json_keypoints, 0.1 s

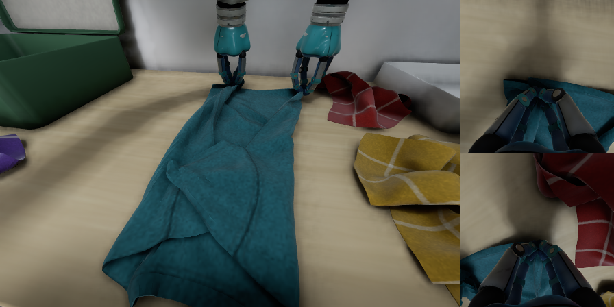R 586 -140 828, 4 0 -100, -98 -18 -4, 1, tips 0 -5 124, 5 0 125, 0 9 124, -10 0 124. L 621 42 831, 21 -1 -98, 71 -69 16, 0, tips 0 5 122, 4 0 126, 0 -8 125, -9 0 125. Base. Head 5 42. Camera 161 7 981, 74 7 -67, 9 -100 0
{"right": {"points": [581.9, -139.9, 948.4, 596.8, -138.2, 828.8, 576.1, -142.0, 828.1], "thumb": [0.0, -5.1, 123.9], "index": [4.9, 0.0, 125.4], "middle": [0.0, 9.3, 123.9], "ring": [-10.1, 0.0, 123.6]}, "left": {"points": [595.4, 43.4, 948.7, 627.8, 35.1, 833.0, 613.7, 48.9, 829.8], "thumb": [0.0, 4.6, 121.9], "index": [4.2, 0.0, 126.3], "middle": [0.0, -8.4, 125.3], "ring": [-9.3, 0.0, 124.8]}, "base": [0.0, 0.0, 0.000], "head": [0.089, 0.732]}

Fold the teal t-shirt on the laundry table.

{"right": {"points": [582.0, -139.8, 948.3, 596.3, -138.2, 828.8, 576.7, -141.9, 828.0], "thumb": [0.0, 23.8, 99.9], "index": [-35.0, 0.0, 84.7], "middle": [0.0, -30.4, 86.9], "ring": [28.7, 0.0, 88.5]}, "left": {"points": [595.9, 42.2, 945.9, 627.9, 33.1, 830.2, 613.9, 47.0, 827.0], "thumb": [0.0, -20.7, 100.6], "index": [-38.7, 0.0, 84.9], "middle": [0.0, 32.3, 85.4], "ring": [30.9, 0.0, 86.4]}, "base": [-0.1, 0.0, 0.000], "head": [0.088, 0.730]}
